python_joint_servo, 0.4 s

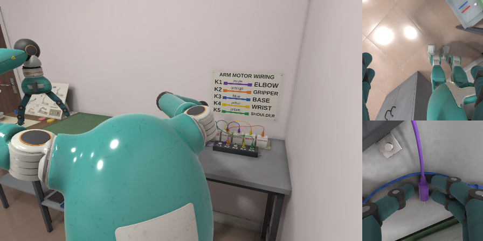R joints 104 18 127 77 85 70 2, 485 -501 837, 0 0 -100, -28 96 0, 22, tips 0 -20 145, 12 20 147, -12 19 146. L joints 115 82 -61 112 -58 109 -27, 366 245 1179, 0 0 -100, 0 -100 0, 126, tips 0 75 145, 12 -74 147, -12 -74 147. Torso joints 462. Base. Camera -541 104 1453, 85 -39 -36, -42 -91 -1
right.servo_j([1.819, 0.311, 2.214, 1.337, 1.481, 1.230, 0.031])
right.gripper.move(0.022)
right.move_thumb(0.000, -0.020, 0.145)
right.move_index(0.012, 0.020, 0.147)
right.move_middle(-0.012, 0.019, 0.146)
left.servo_j([1.999, 1.438, -1.064, 1.961, -1.021, 1.898, -0.465])
left.gripper.move(0.126)
left.move_thumb(0.000, 0.075, 0.145)
left.move_index(0.012, -0.074, 0.147)
left.move_middle(-0.012, -0.074, 0.147)
torso.move(0.462)
base.move(0.000, 0.000, 0.000)

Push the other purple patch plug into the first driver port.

right.servo_j([1.814, 0.314, 2.218, 1.334, 1.484, 1.229, 0.030])
right.gripper.move(0.013)
right.move_thumb(0.000, -0.015, 0.145)
right.move_index(0.012, 0.015, 0.147)
right.move_middle(-0.012, 0.014, 0.146)
left.servo_j([2.004, 1.436, -1.062, 1.959, -1.020, 1.901, -0.462])
base.move(0.000, 0.000, -0.001)
